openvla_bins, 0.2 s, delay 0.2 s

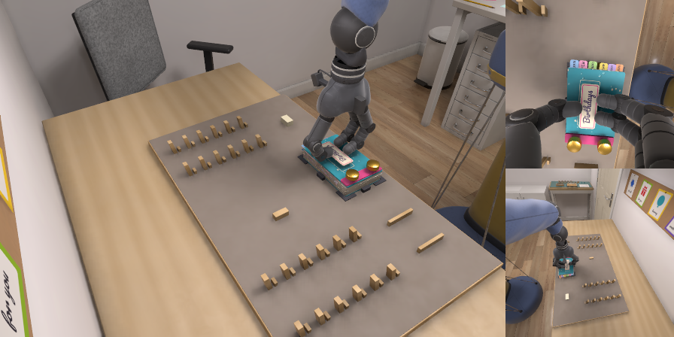R 176 -35 802, 3 75 66, 85 -37 37, 19, tips 0 -23 159, 15 19 160, -15 19 160. Base. Camera 571, -3 -74 -67

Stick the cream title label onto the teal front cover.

128 129 129 128 128 128 28 128 128 128 128 128 128 128 128 128 128 128 128
